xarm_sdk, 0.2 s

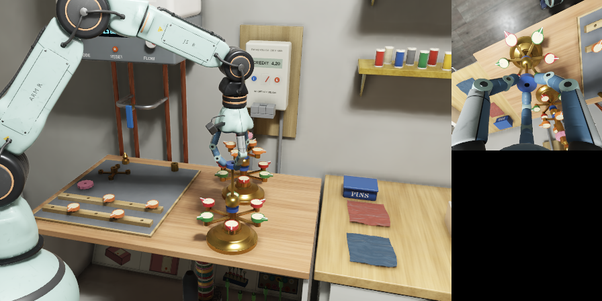R 288 -430 235, 0 1 -100, 80 60 1, 30, tips 0 -23 146, 20 11 146, -20 11 146. Base. Camera -695 -660 676, 90 23 -38, 25 -97 0
arm.set_servo_cartesian([287.6, -430.1, 234.7, 179.5, -0.5, 127.2])
arm.set_gripper_position(178)
arm.move_thumb(0.0, -22.7, 145.7)
arm.move_index(20.4, 11.4, 145.9)
arm.move_middle(-19.7, 11.0, 146.3)
base.move(0.0, 0.0, 0.0)

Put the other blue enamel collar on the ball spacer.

arm.set_servo_cartesian([287.6, -430.1, 216.7, 179.4, -0.5, 127.2])
arm.set_gripper_position(89)
arm.move_thumb(0.0, -14.2, 142.4)
arm.move_index(9.5, 5.2, 141.6)
arm.move_middle(-8.8, 4.4, 141.3)
base.move(-0.1, 0.0, 0.0)
